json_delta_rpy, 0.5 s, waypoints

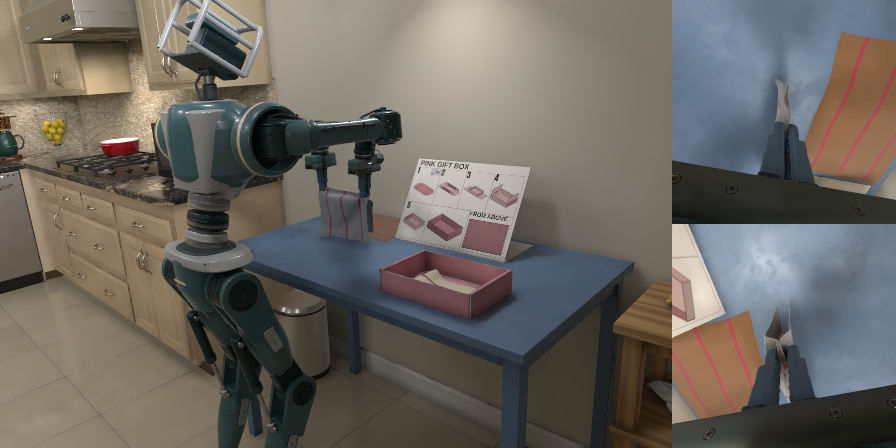R 515 -81 986, 0 5 -100, -100 0 0, 10. L 514 124 986, -1 -5 -100, 100 0 -1, 2. Base. Camera -709 -1260 1374, 65 71 -28, 72 -69 -7

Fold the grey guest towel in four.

{"right": {"position": {"x": 9.5, "y": -16.3, "z": 0.7}, "rotation": {"roll": -0.3, "pitch": -0.1, "yaw": 0.0}, "grip": 0.05}, "left": {"position": {"x": 9.6, "y": -15.6, "z": 1.0}, "rotation": {"roll": -0.3, "pitch": -0.2, "yaw": 0.0}, "grip": 0.01}, "base": {"forward": 0.0, "left": -0.1, "turn_left": 0.0}}
